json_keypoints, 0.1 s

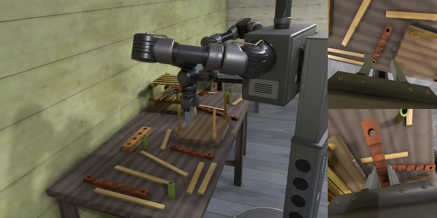R 570 -300 134, 0 0 -100, -100 -9 0, 28. L 351 240 166, -1 0 -100, 30 -95 0, 48. Base. Camera -342 1257 715, 59 -72 -37, -78 -62 -6
{"right": {"points": [570.3, -300.1, 254.4, 593.6, -298.3, 134.3, 546.3, -302.6, 134.5]}, "left": {"points": [351.3, 240.0, 285.8, 361.0, 207.2, 165.8, 340.4, 272.2, 165.8]}, "base": [0.0, 0.0, 0.000]}

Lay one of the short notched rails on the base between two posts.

{"right": {"points": [570.2, -300.4, 254.4, 580.0, -299.8, 134.4, 560.0, -301.6, 134.4]}, "left": {"points": [342.8, 245.5, 234.6, 348.9, 211.9, 114.7, 335.2, 278.7, 114.6]}}
